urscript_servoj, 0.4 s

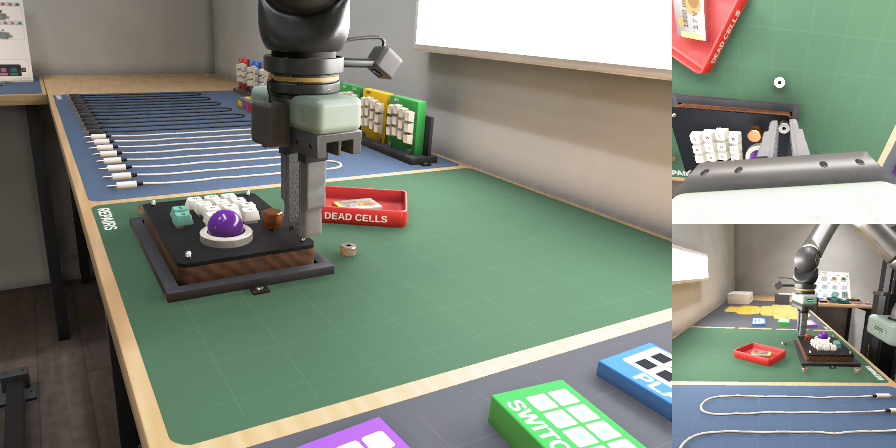R joints 115 44 53 113 -48 49 -135, 173 -453 50, 0 -1 -100, -98 -19 0, 15. Torso joints 481. Base. Camera -315 -247 235, 84 -42 -34, -43 -90 3
servoj([1.9994, 0.7598, 0.9330, 1.9701, -0.8366, 0.8470, -2.3621])
rq_move(219)
set_torso([0.481])
set_base([0.000, 0.000, 0.0000])

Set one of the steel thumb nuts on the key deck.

servoj([1.9933, 0.7661, 0.9242, 1.9700, -0.8441, 0.8404, -2.3565])
rq_move(255)
